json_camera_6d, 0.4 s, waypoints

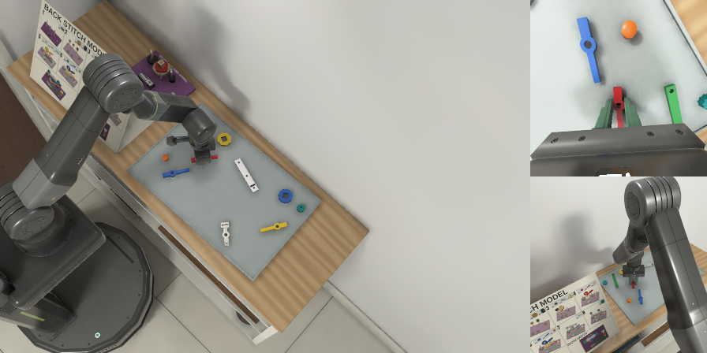R -212 -61 1634, -11 37 92, -23 -91 34, 20. Base. Camera 2376, 11 -37 -92
{"arm": {"position": [-0.212, -0.061, 1.634], "rotation": [-0.967, 0.170, -0.188, -0.226, -0.913, 0.339], "gripper": 0.020}, "base": [0.000, 0.000, 0.000]}

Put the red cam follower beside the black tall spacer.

{"arm": {"position": [-0.213, -0.084, 1.616], "rotation": [-0.993, -0.066, -0.098, 0.024, -0.927, 0.375], "gripper": 0.000}, "base": [0.000, 0.000, 0.000]}
